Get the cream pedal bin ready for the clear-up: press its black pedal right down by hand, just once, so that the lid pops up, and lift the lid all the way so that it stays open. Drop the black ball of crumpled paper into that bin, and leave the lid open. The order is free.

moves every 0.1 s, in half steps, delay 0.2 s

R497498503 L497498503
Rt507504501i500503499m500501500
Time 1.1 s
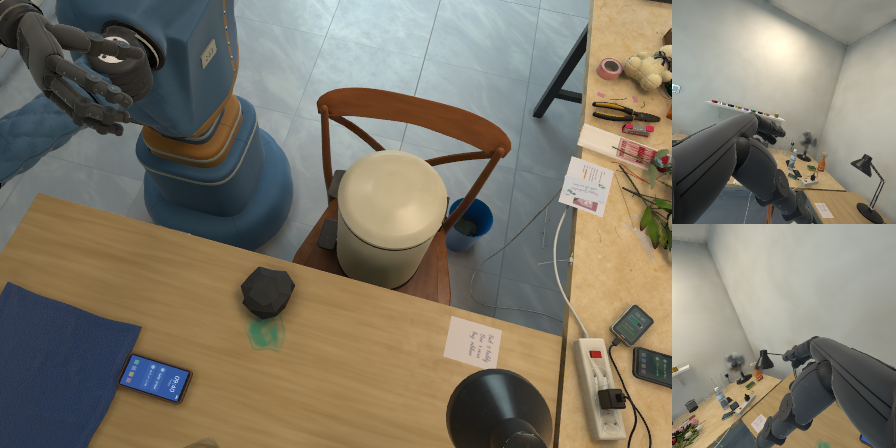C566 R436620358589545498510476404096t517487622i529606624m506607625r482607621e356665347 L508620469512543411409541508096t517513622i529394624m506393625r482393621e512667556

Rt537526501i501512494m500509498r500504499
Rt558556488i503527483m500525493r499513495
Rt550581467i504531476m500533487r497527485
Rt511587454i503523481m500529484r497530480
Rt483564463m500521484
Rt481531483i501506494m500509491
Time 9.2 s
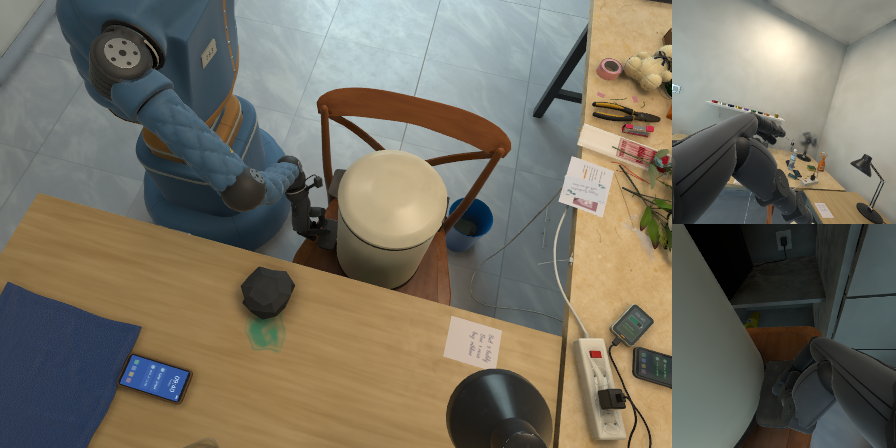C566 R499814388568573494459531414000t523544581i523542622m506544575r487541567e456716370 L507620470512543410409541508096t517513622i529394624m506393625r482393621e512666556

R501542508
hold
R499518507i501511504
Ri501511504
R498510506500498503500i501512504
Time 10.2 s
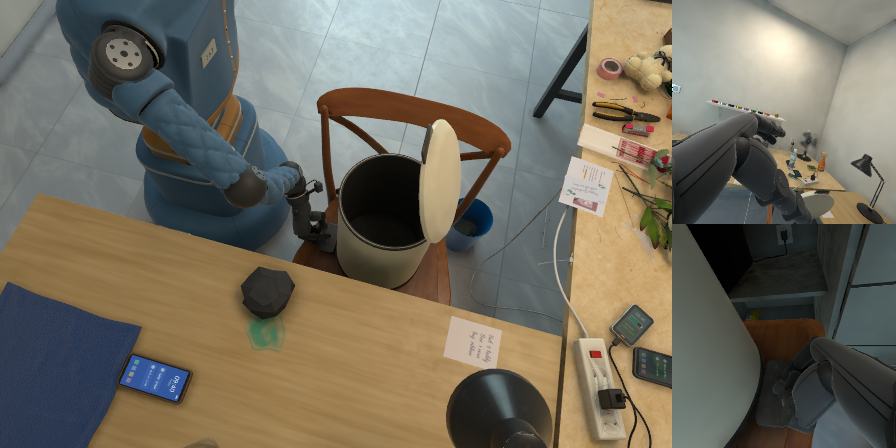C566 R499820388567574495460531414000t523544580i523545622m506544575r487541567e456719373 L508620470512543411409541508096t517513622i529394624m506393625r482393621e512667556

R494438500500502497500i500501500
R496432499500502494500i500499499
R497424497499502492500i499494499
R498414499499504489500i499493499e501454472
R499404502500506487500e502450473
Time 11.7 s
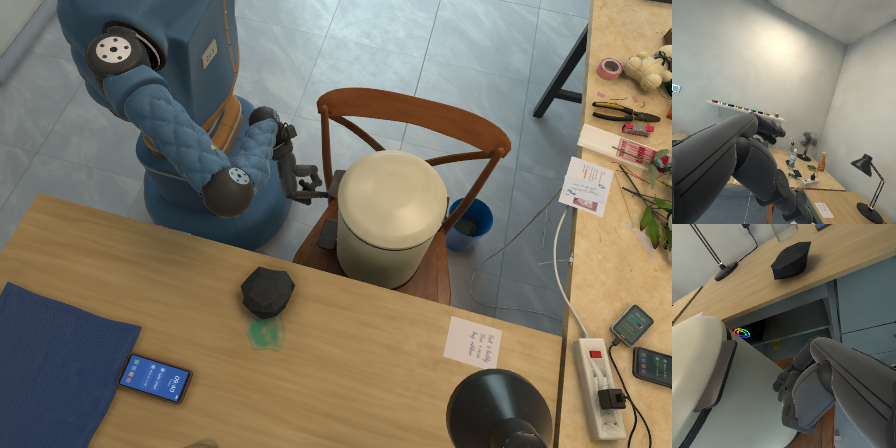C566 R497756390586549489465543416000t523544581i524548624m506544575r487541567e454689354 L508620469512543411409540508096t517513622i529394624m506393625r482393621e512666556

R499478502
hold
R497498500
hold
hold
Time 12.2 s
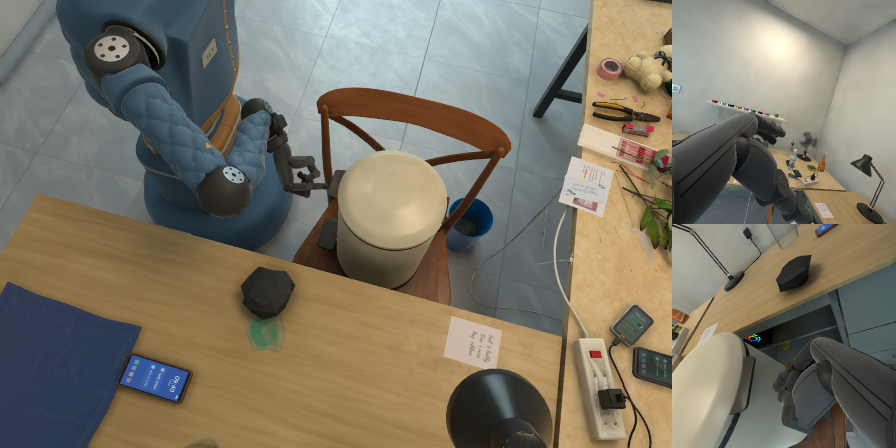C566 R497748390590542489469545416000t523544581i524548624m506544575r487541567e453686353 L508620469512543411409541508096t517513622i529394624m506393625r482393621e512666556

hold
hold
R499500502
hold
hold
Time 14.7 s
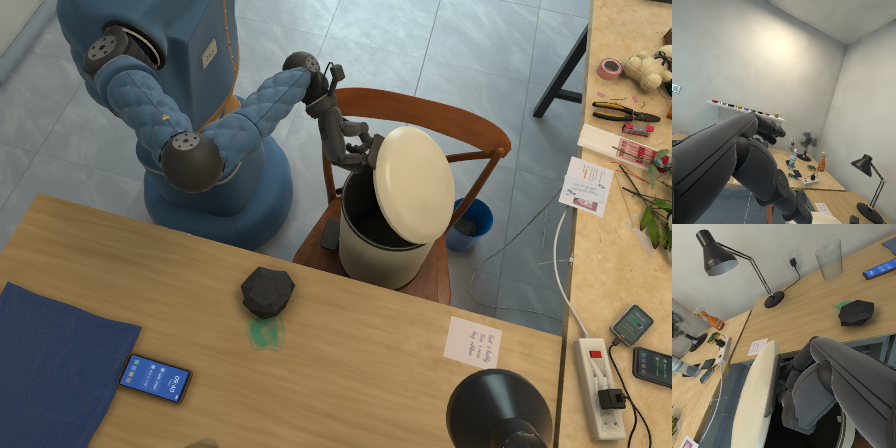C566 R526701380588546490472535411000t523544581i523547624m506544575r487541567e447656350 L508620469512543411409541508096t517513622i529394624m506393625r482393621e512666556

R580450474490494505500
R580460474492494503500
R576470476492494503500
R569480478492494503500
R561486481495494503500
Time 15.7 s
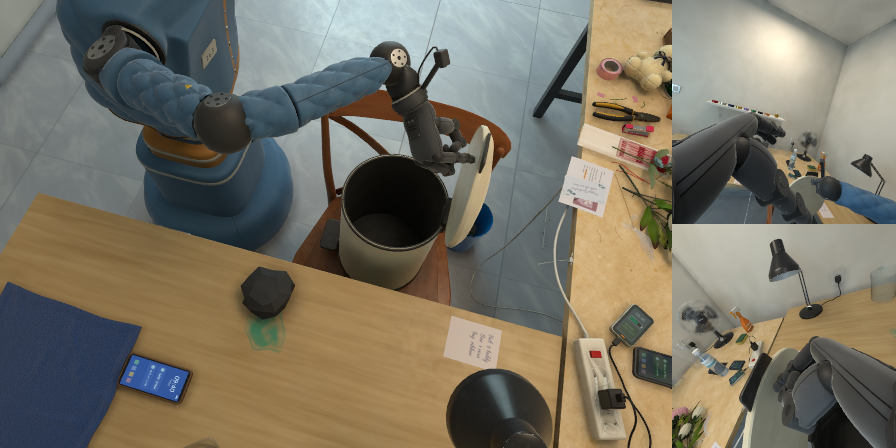C566 R565683368584554492478521405000t523544581i523547624m506544575r487541567e460651364 L508620469512543411409541508096t517513622i529394624m506393625r482393621e512666556

R497496500
R493498502
R467502508
R438504510502498501500
R419510494501490508500e446490449 Le502506501
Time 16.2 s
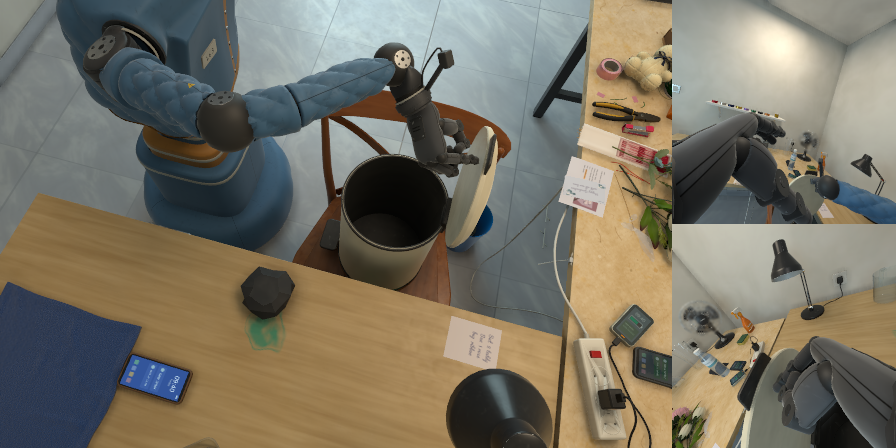C566 R565684368584553492478520404000t523544581i523547624m506544575r487541567e460651364 L508620469512543411409541508096t517513622i529394624m506393625r482393621e512666556

R410518473498482514500e424494435
R411526450498476517500
R416528436500472518500
R417530434498470517500
R417532437497470513500
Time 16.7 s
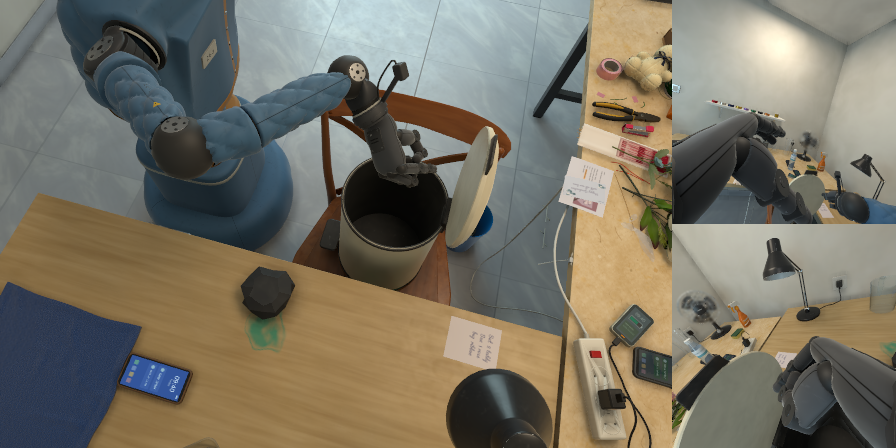C566 R544688363580560501488517402000t523544581i523547624m506544575r487541567e443650349 L508620469512543411409541508096t517513622i529394624m506393625r482393621e512666557

R417532440495472509500
R416534441495472506500
R413536444493474505500
R412536446492476501500
R411536450491476498500
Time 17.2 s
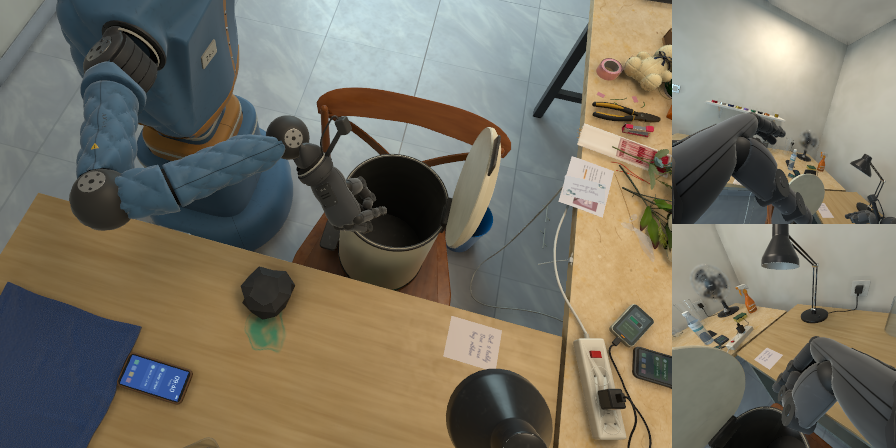C566 R522698346570569520514514402000t523544581i523547624m506544575r487541567e411662334 L508620469512543411409541508096t517513622i529394624m506393625r482393621e512666557

R410538455491476498500
R409536456490478497500
R407534458487480497500e396566535
R406534462487480497500
R405532466487480497500
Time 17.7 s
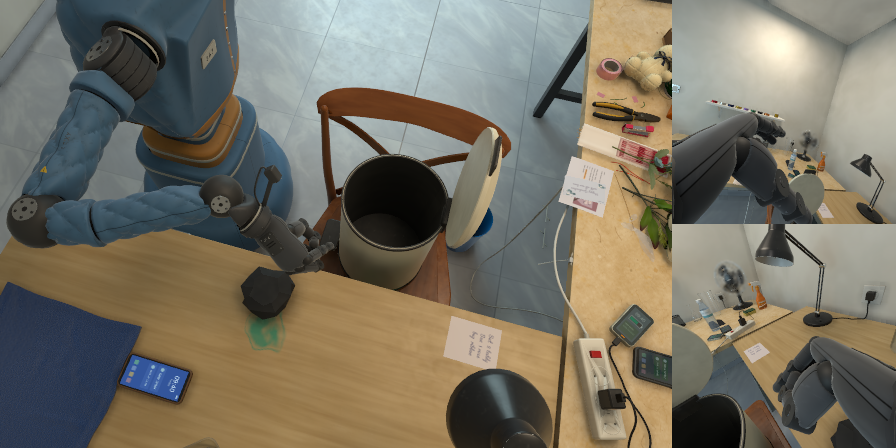C566 R497709333565570529536505407000t523544581i523547624m506544575r487541567e378680335 L508620469512543411409541508096t517513622i529394624m506393625r482393621e512666556

R404532468484484500500
R408528472483486501500e430522551
R419522478485486503500e444510544
R429518481487488502500e455502538
R444512486489492504500e468500528
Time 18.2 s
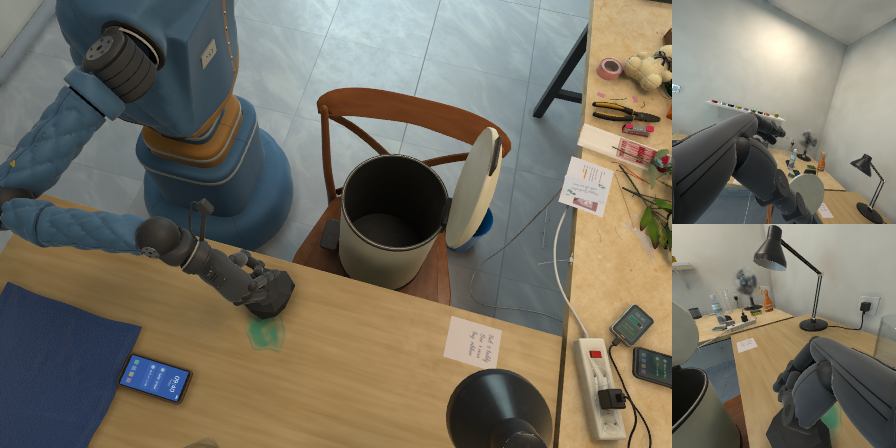C566 R471719323562573529550492414000t523544581i523547624m506544575r487541567e353692350 L508620469512543411409541508096t517513622i529394624m506393625r482393621e512667557

R458508490492494503500
R477502496
hold
R499498502
hold
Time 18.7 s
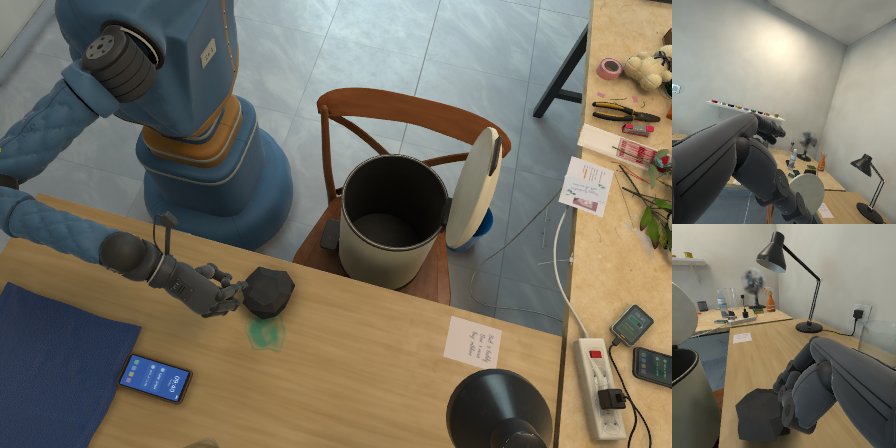C566 R458723319558577527556486419000t523544581i523547624m506544575r487541567e344692357 L508620469512543411409541508096t517513622i529394624m506393625r482393621e512667557

Ri500501500
Rt500500509i501513504m500501505r500500501
Rt498487531i504543503m500511521r500499512
Rt494461541i507567493m500546538r499524540
Rt494432524i507568480m500577528r495562545
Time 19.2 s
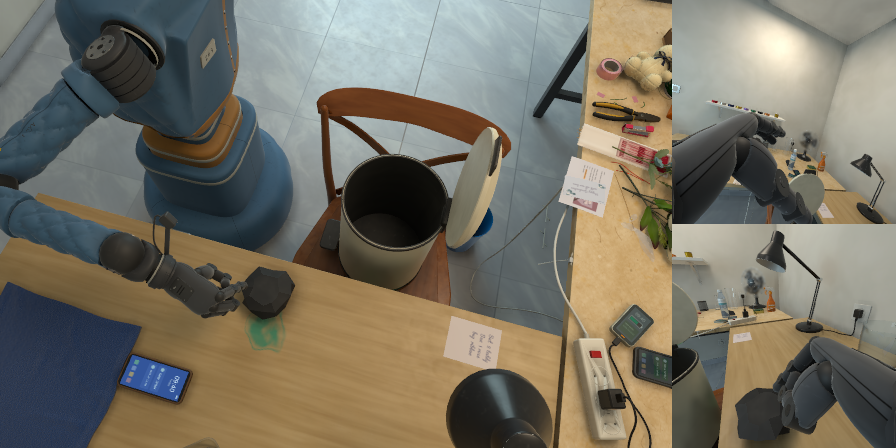C566 R458723319558577528556487419000t523544582i524549625m506544576r487541567e344692357 L508620469512543411409541508096t517513622i529394624m506393625r482393621e512667557

Rt496432496i505545478m500574508r492588520
hold
Rt500482487i501507493
Rr499509494
Rt500498498
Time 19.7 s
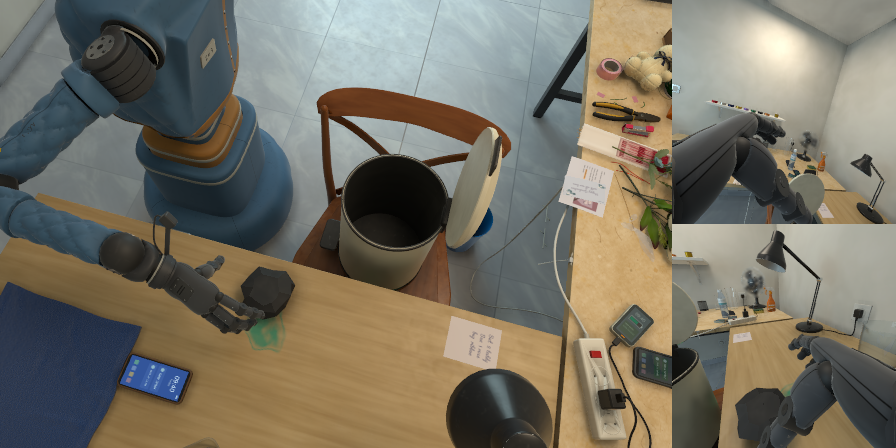C566 R458723319558577528556487419096t517468612i532628608m506627610r480622610e344692357 L508620469512543411409541508096t517513622i529394624m506393625r482393621e512667557

R500500503t500502501i500497503m500497503r500497503
R508516507t500504503i499495505m500495505r500496504
R515532510r500496504
R516540511t500502501i500498501m500499500r500497502
R516540511t500508505i500494503m500496501e518514489
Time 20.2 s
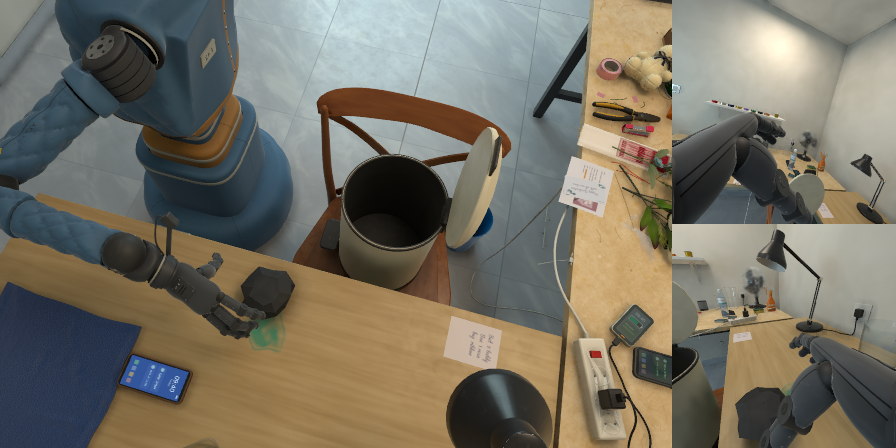C566 R459725319558577528556487419096t517465608i532627609m506628611r480628607e345692357 L508620469512543411409541508096t517513622i529394624m506393625r482393621e512667557

R519540511t500501500i500498501m500499500r500499501e518518489
R519540511t500505503i500496503m500497502e520520488
R519540511t500498499i500502499m500501500e520518488
R518540513m500501500
R516534511
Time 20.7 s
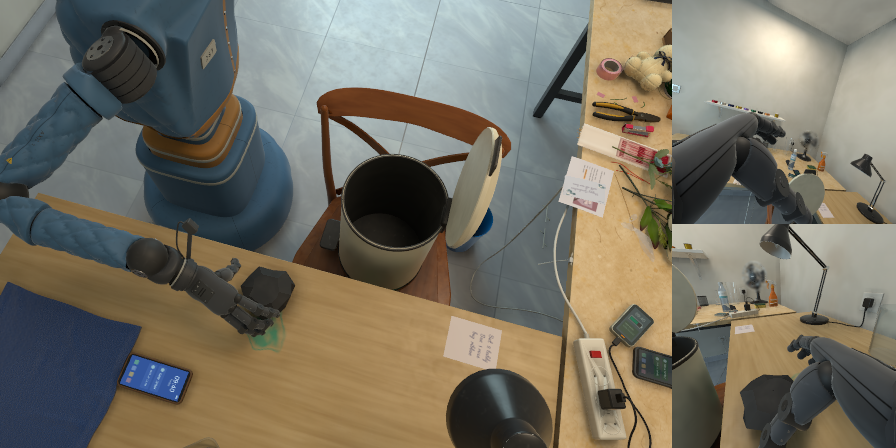C566 R464737322558577528557487419096t517470611i531622612m506624613r480625609e349696354 L508620469512543411409540508096t517513622i529394624m506393625r482393621e512667557

R513528509
R508514507
hold
hold
hold
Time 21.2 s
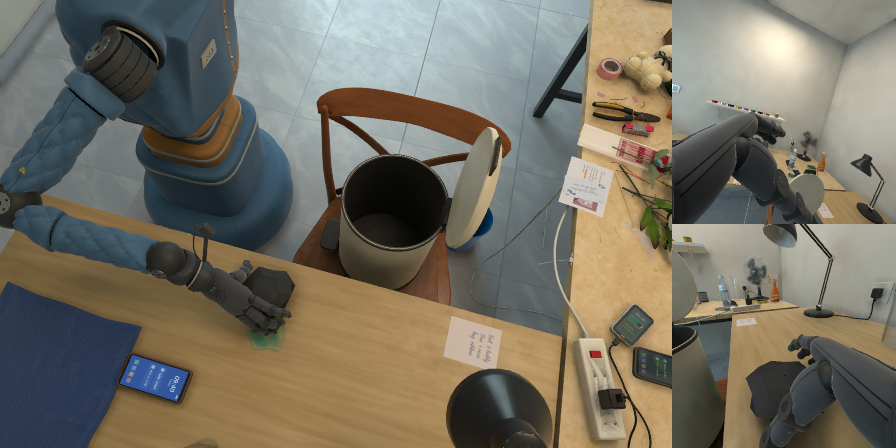C566 R468746324558577528556487419096t517469611i531624611m506625613r480625609e353700352 L508620469512543411409541508096t517513622i529394624m506393625r482393621e512667557

hold
hold
hold
R497494500
hold
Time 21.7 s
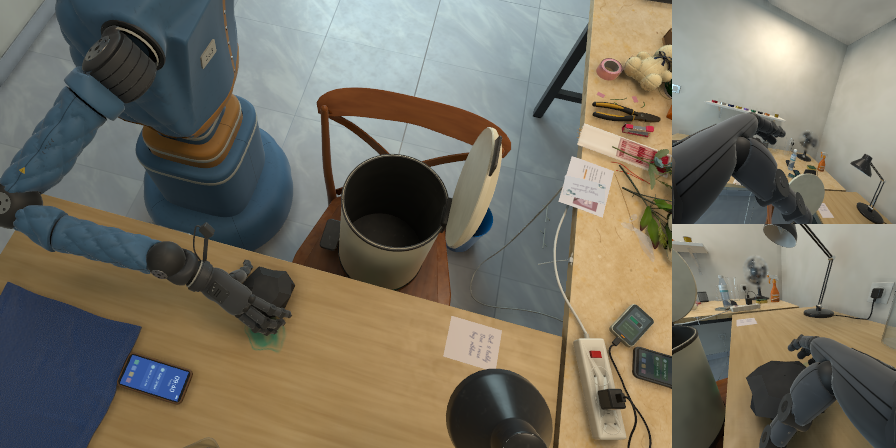C566 R468746324558577528556487419096t517469611i531624611m506625613r480625609e353700353 L508620469512543411409541508096t517513622i529394624m506393625r482393621e512667557

R499496502
hold
hold
Rt500503504i500496504m500495504r501495504
Rt500505505
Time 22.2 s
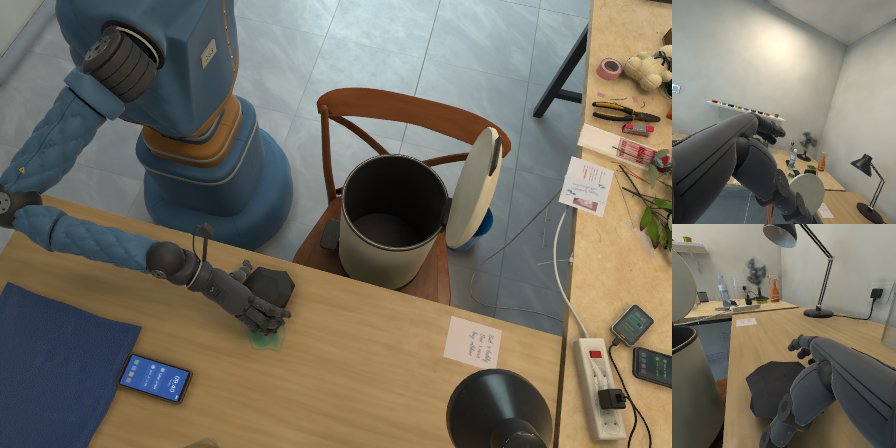C566 R468746324558577528556487419096t517469611i531624611m506625613r480625609e352700352 L508620469512543411409541508096t517513622i529394624m506393625r482393621e512667557

Ri499495504m500495504r501494504
Rt500503502i499493505m500495504r501494504
Ri499493505m500495504r501495504
Rt500502500i499493504m500495503r500495503
Rt500502500i499492504m500494503r501494503
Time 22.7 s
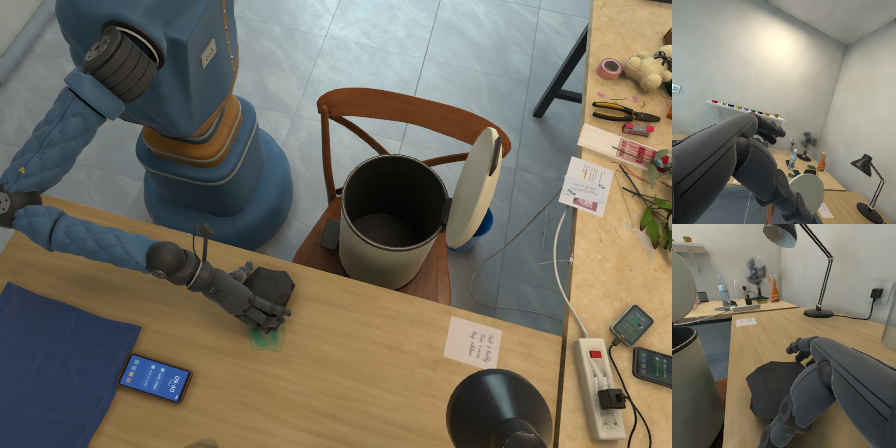C566 R468746324558577528556487419096t517474616i530618616m506619618r481618614e353700352 L508620469512543411409541508096t517513622i529394624m506393625r482393621e512667557

Rt500503500i499492504m500494503r501494503
Rt500504502m500495503
Rt500505502i499495502m500495502r500496502
Rt500505503i500495502m500495502r500496502
Rt500505503m500495501r500496501
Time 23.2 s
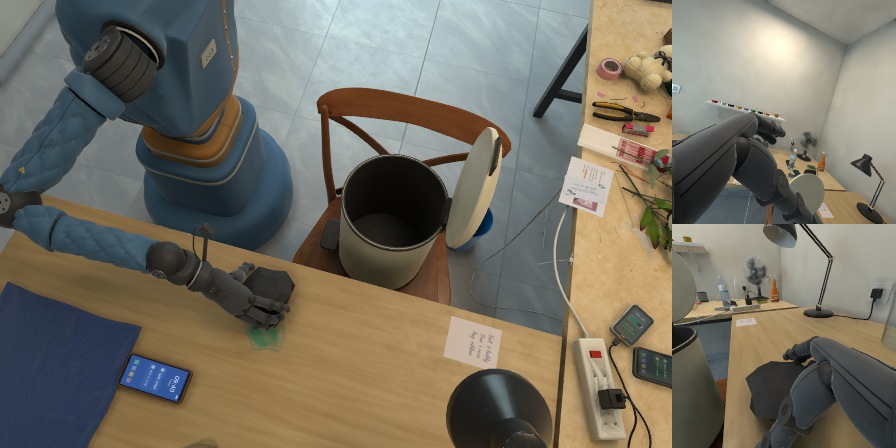C566 R468746324558577528556487419096t517479617i529607623m506610623r482609619e353700352 L508620469512543411409541508096t517513622i529394624m506393625r482393621e512667557

Ri500496501m500496501r500495500
Rt500505502i499495500m500495500r500495500
Rt500503501i500499500m500499500r501494500
Rt500506502i500499501m500499500
Rt499506502
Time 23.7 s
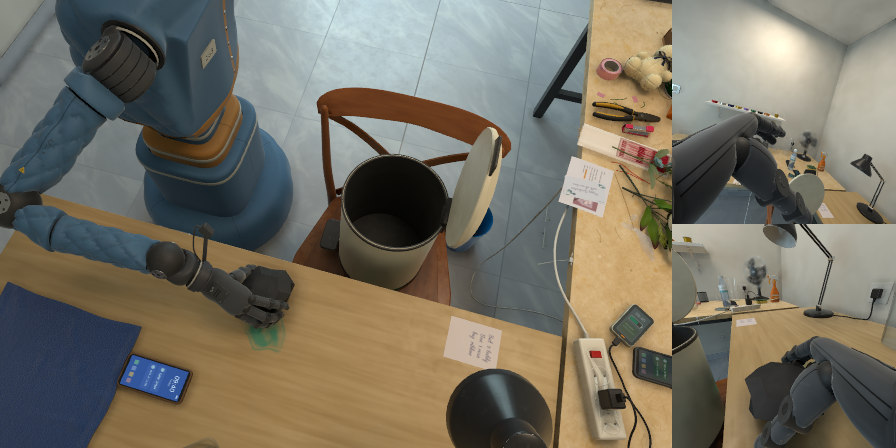C566 R468746324558577528556487419096t517484621i529601625m506604625r482602621e352700352 L508620469512543411409541508096t517513622i529394624m506393625r482393621e512667557

Rt499510503i499493501m500492500
Ri499491501
hold
Rr500498500
Ri500495501
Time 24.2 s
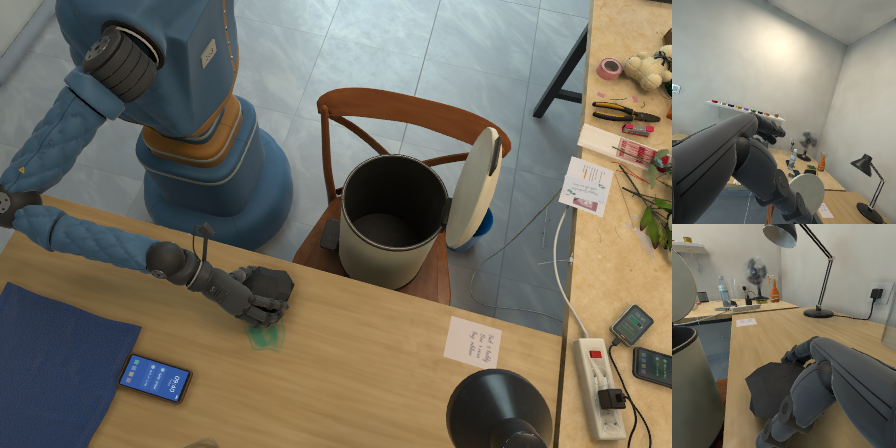C566 R468746324558577528556487419096t517487622i528599625m506603624r483599621e353700353 L508620469512543411409541508096t517513622i529394624m506393625r482393621e512667557

hold
hold
hold
hold
hold
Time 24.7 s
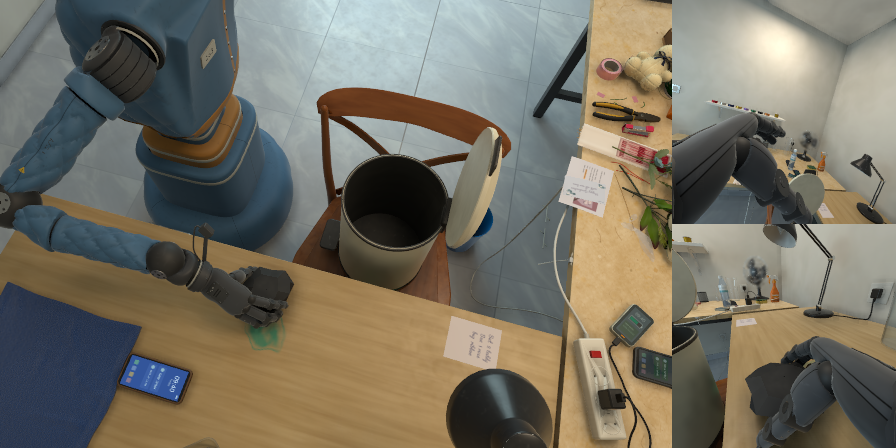C566 R468746324558577528556487419093t517489622i528597625m506601624r483598621e353700353 L508620469512543411409541508096t517513622i529394624m506393625r482393621e512667557

hold
hold
hold
hold
R499490502
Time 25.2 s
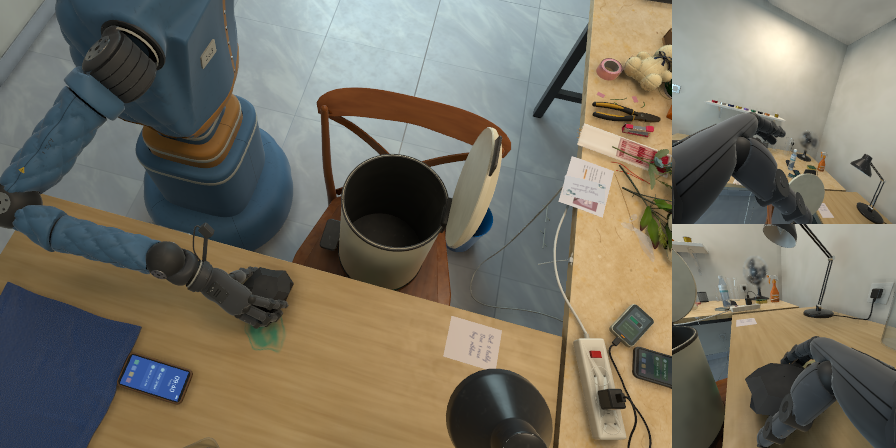C566 R468746324558577528556487419091t517491623i528596625m506600624r483597621e353700353 L508620469512543411409541508096t517513622i529394624m506393625r482393621e512667557

R499476502
R500460503
R500450503t501504501i500497500r500499500
R497450503i500497500e498492499
R497452503r500498500e497496500
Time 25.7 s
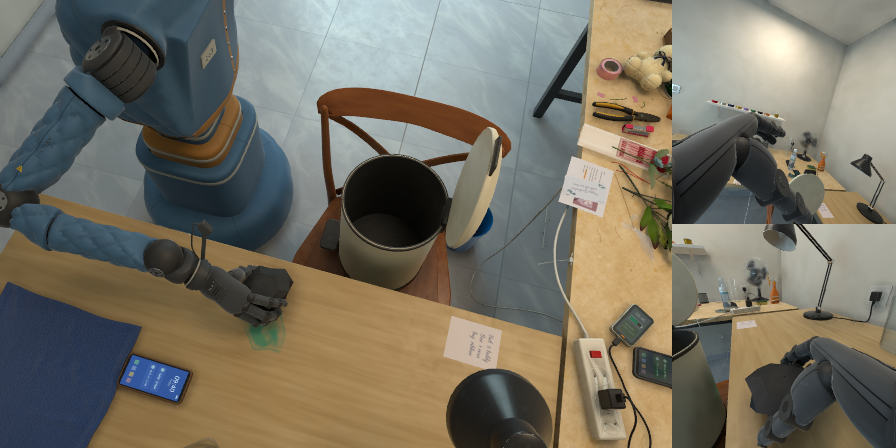C566 R468741324558577527556487419090t517492623i528596625m506600624r483597621e352698352 L508620469512543411409541508096t517513622i529394624m506393625r482393621e512667557

R499464502t500503501i500498500
hold
R499494502498500499500
hold
hold
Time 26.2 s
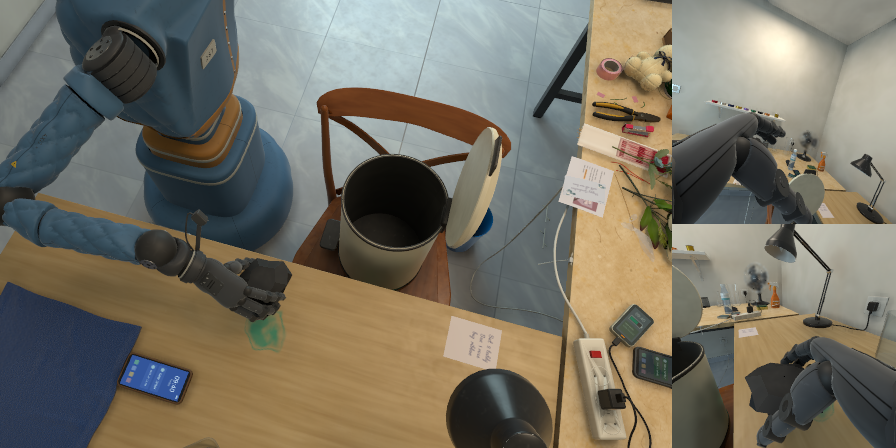C566 R468732324558577528556487419090t517491623i528595625m506599624r483596621e351696352 L508620469512543411409541508096t517513622i529394624m506393625r482393621e512667557

R521484513504500501500
R543470524509500502500
R561462534511500502500
R571458540514500502500
R576456547513502503500
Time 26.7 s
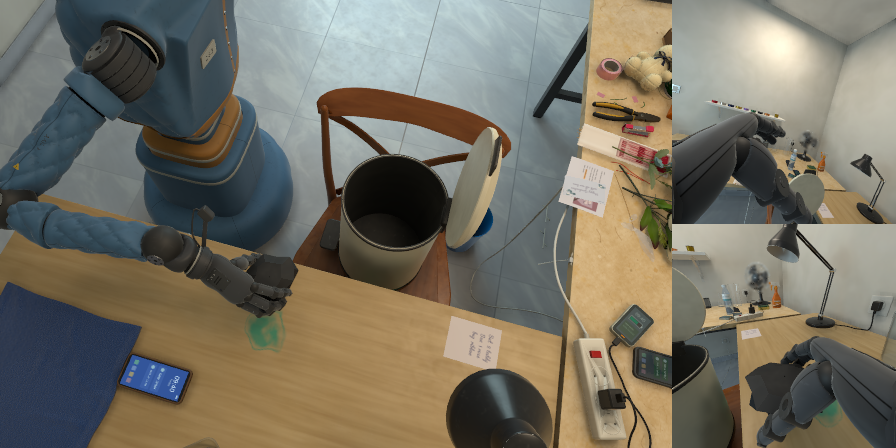C566 R473729327558576530556489418089t517492623i528595625m506599624r483596621e355695349 L508620469512543411409541508096t517513622i529394624m506393625r482393621e512667557

R576460549510504503500e580438450
R578464554509504502500
R578472559509504502500
R576476559506506502500
R574484564503508503500t499505501i501496500m500495500r500498500
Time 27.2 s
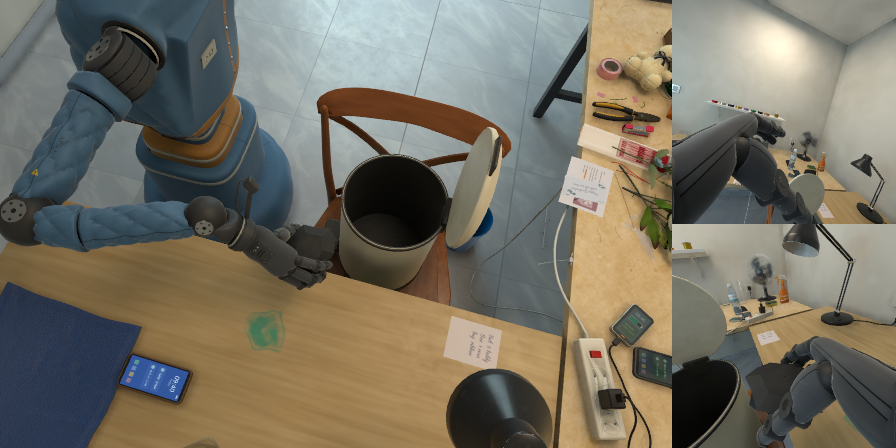C566 R494719339556574537555500416089t517492623i528595625m506599624r483596621e375683337 L508620469512543411409541508096t517513622i529394624m506393625r482393621e512666556

R572490570500510500500
R571494571498512499500
R569500573498512499500
R567502573497512500500
R562506572497512500500
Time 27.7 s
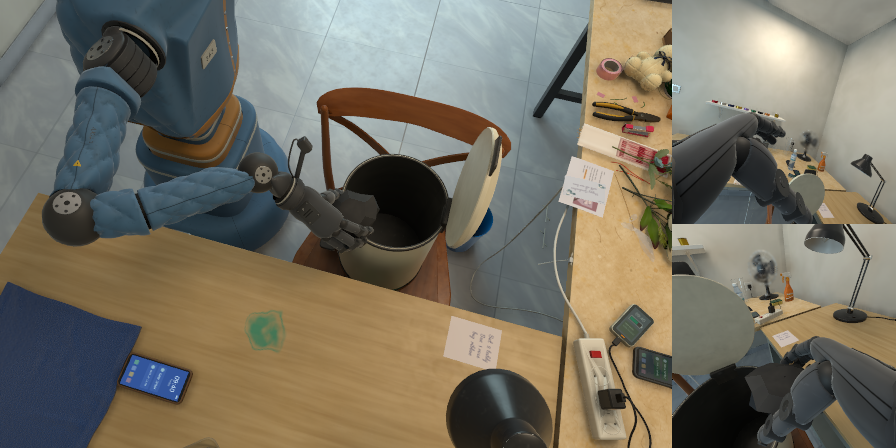C566 R515716357558574534548503412086t517493624i528594625m506598624r483594621e403669333 L508620469512543411409541508096t517513622i529394624m506393625r482393621e512666556

R559510566497510497500
R550522553497508497500
R535534536498506499500
R521544518
R512550505
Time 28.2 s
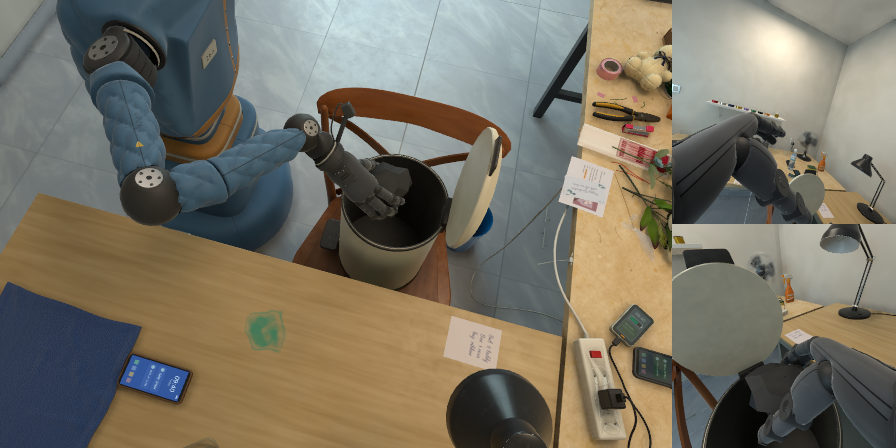C566 R532720375561574526539500408086t517493624i528594625m506597624r483594621e433665340 L508620469512543411409541508096t517513622i529394624m506393625r482393621e512666556

R507548498
R504538498
R500518500
R497504500
hold
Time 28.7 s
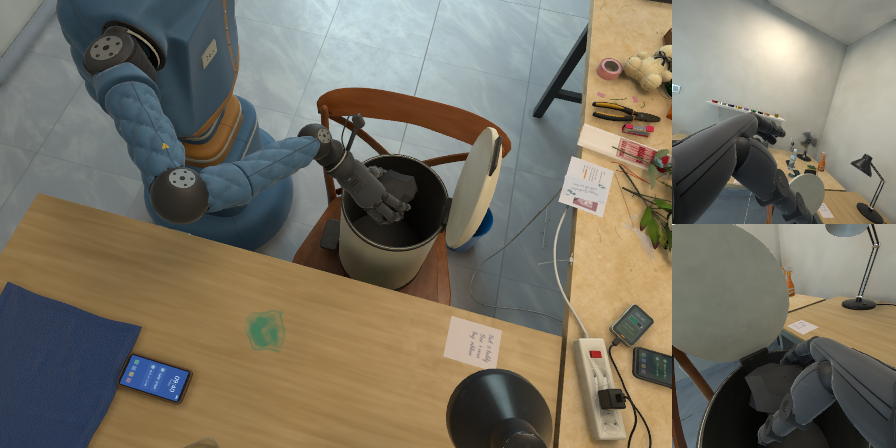C566 R537733377562574525538500408086t517494624i528593625m506597624r483594621e440671343 L508620469512543411409541508096t517513622i529394624m506393625r482393621e512666556

hold
Rt500503501i500498501m500498501r500499500
Rt500501500i500499500m500499500
Rt500499500i500501500m500501500r500501500
Rt500499500i500501500r500502500
